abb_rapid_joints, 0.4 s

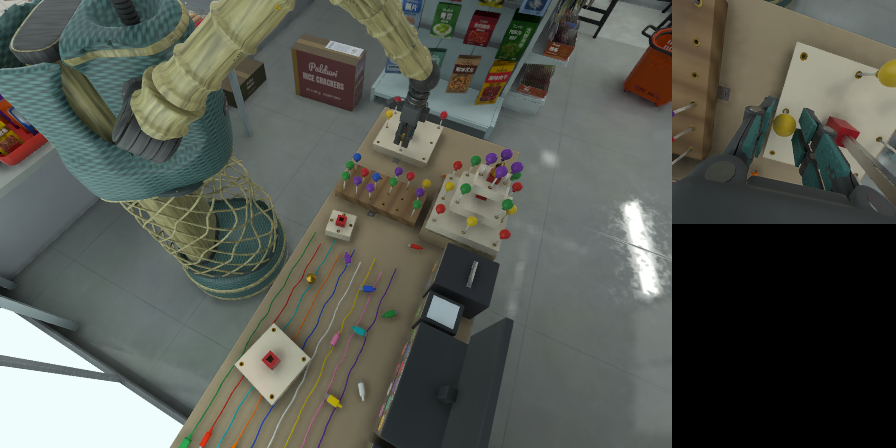R joints 133 -3 16 93 -14 -45 56, 779 -54 917, -5 -1 -100, 52 85 -4, 35. Torso joints 603. Base. Camera 456 -845 1704, 6 51 -86, 100 -9 2
MoveAbsJ [133.4,-2.7,16.3,93.2,-14.0,-45.0,55.6], vmax, fine, tool0;
g_MoveTo 34.7;
Set_torso [603.1];
Set_base [0.0,0.0,0.0];

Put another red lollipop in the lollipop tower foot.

MoveAbsJ [134.3,-2.0,17.1,93.3,-14.9,-46.1,56.3], vmax, fine, tool0;
Set_torso [604.2];
Set_base [-0.1,0.0,0.0];
